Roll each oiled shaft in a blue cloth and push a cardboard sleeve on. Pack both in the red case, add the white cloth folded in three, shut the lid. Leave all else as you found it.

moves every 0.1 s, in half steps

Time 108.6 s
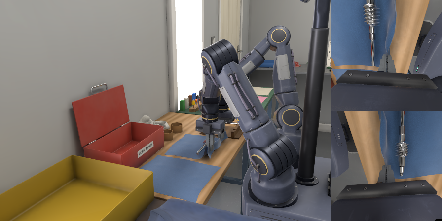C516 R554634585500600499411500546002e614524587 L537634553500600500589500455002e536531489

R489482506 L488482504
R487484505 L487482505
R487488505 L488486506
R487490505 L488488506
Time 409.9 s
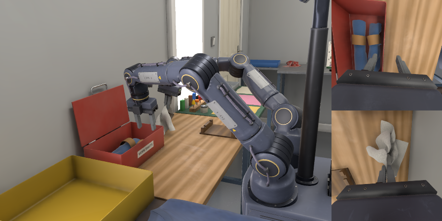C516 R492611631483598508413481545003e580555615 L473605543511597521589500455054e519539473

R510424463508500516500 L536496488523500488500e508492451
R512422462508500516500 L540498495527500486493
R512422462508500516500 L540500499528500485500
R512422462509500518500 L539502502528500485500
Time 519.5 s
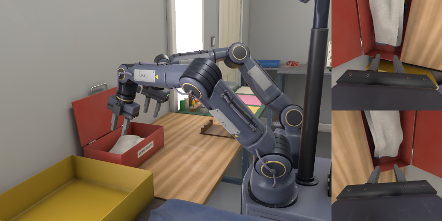C516 R474600575473595514415469543040e568540578 L448600522473595514585530457037e519540458

hold
L503498501
hold
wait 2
R508498503 L502494504502500504500
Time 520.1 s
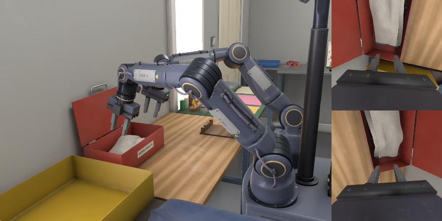C516 R474600575473595514415469543040e568540578 L448600522473595514585530457040e519540458

R515496503 L499490507504500507497
R524494508 L498484514505500513500
R531494508499500498500 L495480521507500517500
R540494513 L494472528511500521500
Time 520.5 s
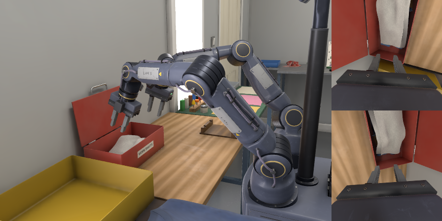C516 R479600577473595514415470543040e572537579 L446597525464591518582540458037e521539458

R546494514498500496500 L492468529513500525500
R548492513 L493466531514500527500
R545492513498500496500 L492468529513500525496
R546492514 L491466530513500525500
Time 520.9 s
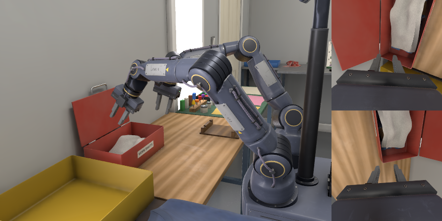C516 R489598580475596513414472544040e580533582 L444590531448581526572558463033e525535457

R547492516498500496500 L492466531513500525500
R548492513498500496500 L493466531513500525500
R548492513498500496500 L493466531513500525497
R546494514498500496500 L492466529513500525500
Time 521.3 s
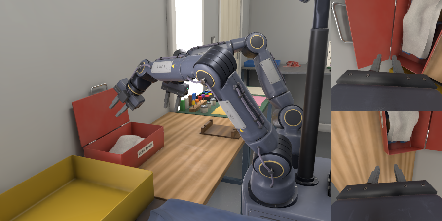C516 R498597583477597512414474544040e588530584 L442584538434568532561573469030e528533457

R547496516498500496500 L492464531514500527500
R550498517498500496500 L488466533514500527500
R549500520498500496500 L486468534513500525497
R547502521499500494500 L485472537512500523500
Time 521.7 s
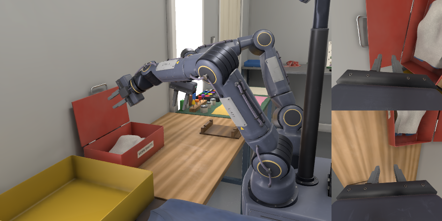C516 R508597587480597510413477544040e596528587 L439577545423552538546586476027e530532460

R546502519499500494500 L483474536512500523500
R546502519498500496500 L483474536512500523500
R546502519498500496500 L483474536513502525496
R546502519497500495500 L484474538513502525500
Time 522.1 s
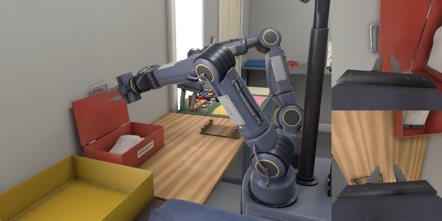C516 R517598591483598509413481544040e603526588 L435572552416535542531594484023e529532465

R546502519 L483474536512500523500
R546502519498500496500 L483474536512500523500
R546502519498500496500 L485472535512500523497
R542502516497500495500 L484474533512500523500
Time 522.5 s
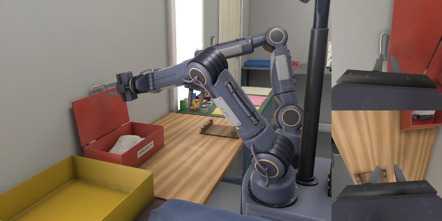C516 R526599595486599508412484545040e610525588 L431567560412517545515598492020e525535470

R535502515 L487478527510500519500
R525502509 L491484518506500512500
R518500504499500498500 L497488511505500509500
R510500502 L500492504
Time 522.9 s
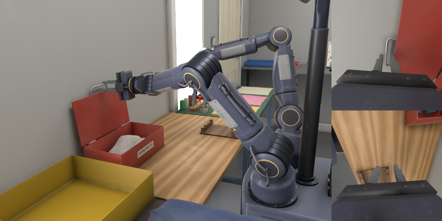C516 R531599597488599506412486545040e615525588 L429564564411508545506600496020e521538473

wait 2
R502498499
L502498499
L498500501
L493500504
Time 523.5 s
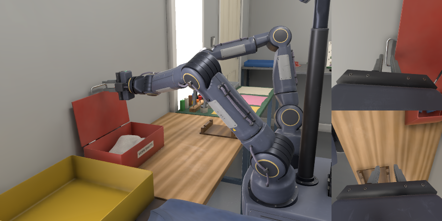C516 R531599597488599506412486545040e615525588 L429564565411507545506600496020e521538474

L489500506
L486500507
L484500508
L483498507
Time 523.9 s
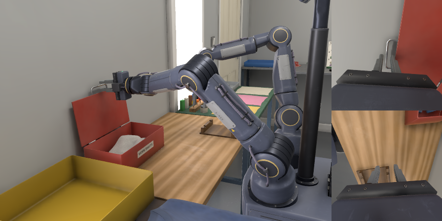C516 R531599597488599506412486545040e615525588 L425565566411507545506600496020e519540476

L484498508
L484500508
L488498506
L491500505
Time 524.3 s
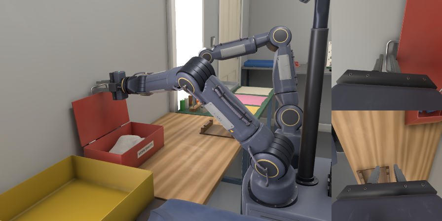C516 R531599597488599506412486545040e615525588 L422565568411508545506600496020e517542478

L495498503
L495498503
L496498500
L497500499
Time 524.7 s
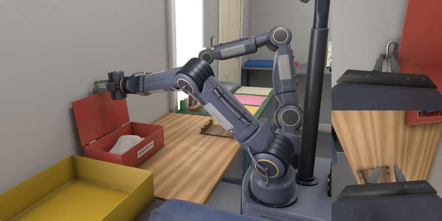C516 R531599597488599506412486545040e615525588 L420565569411507545506600496020e517543479

L499500498
hold
L502498499
hold
L502498499500500500495
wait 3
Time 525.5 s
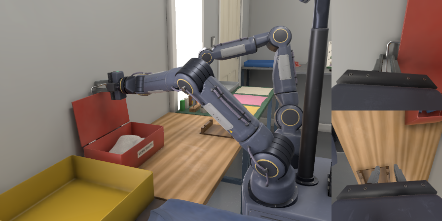C516 R531599597488599506412486545040e615525588 L420565569411508545506600496015e516543480

L502498499500500500495
hold
L504498498501500502497
hold
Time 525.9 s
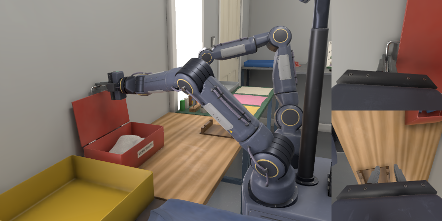C516 R531599597488599506412486545040e615525588 L420565569411507545506600496007e516543480

L502496499500500500497
hold
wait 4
L503494496
hold
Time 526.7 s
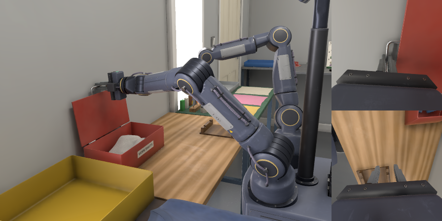C516 R531599597488599506412486545040e615525588 L420565569411508545506600496007e516543480

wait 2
L505494497
L509494495502500499500
L512494494501500497500
L513494491498500496500
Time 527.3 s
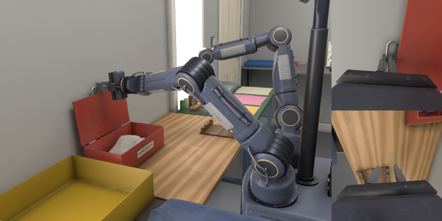C516 R531599597488599506412486545040e615525588 L421565568411509545507600495007e517542479

L515494490498500496500
L515494490498500496500
L515494490499500494500
L517494489498500492500
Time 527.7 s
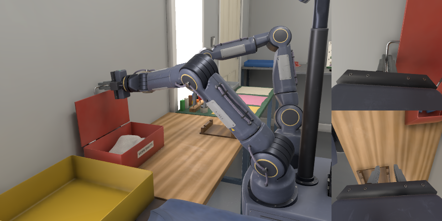C516 R531599598488599506412486545040e615525588 L424565567412512545510599494007e520539477

L520494487496500493500
L522494486495500491500
L522492486494498489500
L520492487494498489500
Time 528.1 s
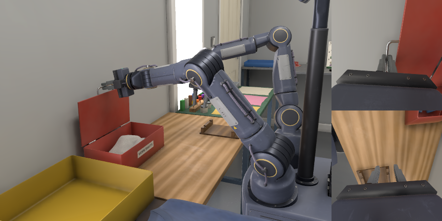C516 R531599598488599506412486545040e615525588 L428565565413521544519598490007e524536476

L519490488494500489500
L515490490496500493500
hold
L506488495
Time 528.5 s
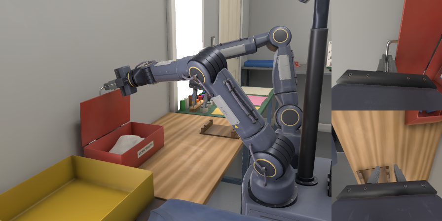C516 R531599598488599506412486545040e615525588 L431565564414529543525596486007e526535475

hold
hold
L508490494499500498500
L513492491496500493500
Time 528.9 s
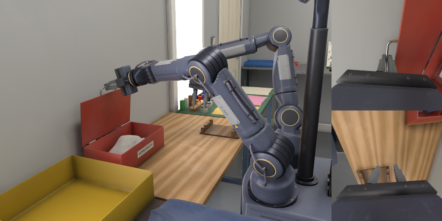C516 R531599598488599506412486545040e615525588 L432565563415531543527595485007e526534474

L518494486493500486500
L519496485491500482500
L523496483490498481500
L523498483490498481500
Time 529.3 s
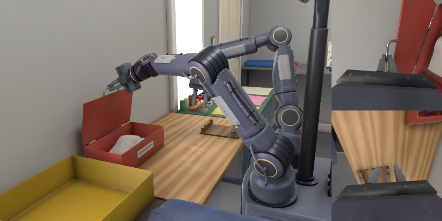C516 R531599598488599506412486545040e615525588 L436566561420545540540589479007e526534472

L523498483491500482505
L523498483491500482500
L525500483491500482500
L525500483491500482500
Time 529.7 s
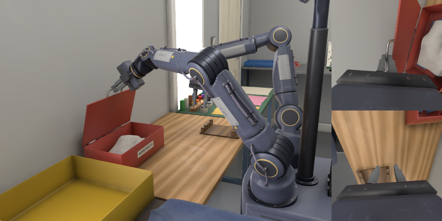C516 R531599598488599506412486545040e615525588 L440568559428559537552581473007e526534471

L525502483489500483500
L523508483490500485510
L523508483492498489500
L522516486493500490500
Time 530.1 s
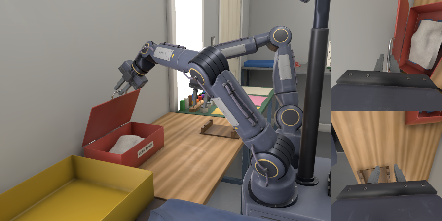C516 R531599597488599506412486545040e615525588 L445569556434568533561573469017e526534471

L522514491496500493500
L521514489497500495500
L521512489
L519512490
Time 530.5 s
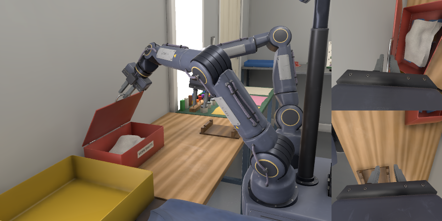C516 R531599597488599506412486545040e615525588 L449572554437571532563571468017e527533469

L518510491
L518510491
L511508492500500500496
L506502495
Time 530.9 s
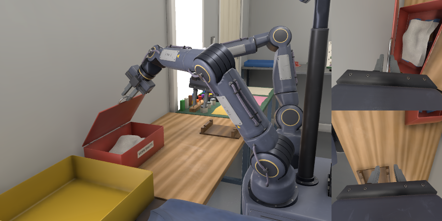C516 R531599597488599506412486545040e615525588 L452575553437571532563571468017e529532467

hold
L502498499
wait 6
L502500499
hold
hold
